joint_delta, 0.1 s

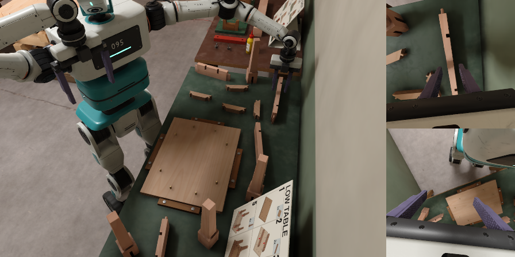R joints 144 48 -95 125 -40 98 -101, 252 -172 1199, 0 0 -100, 0 100 0, 128. L joints 94 62 -120 49 -71 72 102, 480 606 874, 0 0 -100, 88 48 0, 46. Torso joints 397. Base. Camera 989 -424 1765, -50 46 -73, 69 72 -3

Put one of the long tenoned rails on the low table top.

R500500500500500500500500 L499499501498501500499500 B500500500
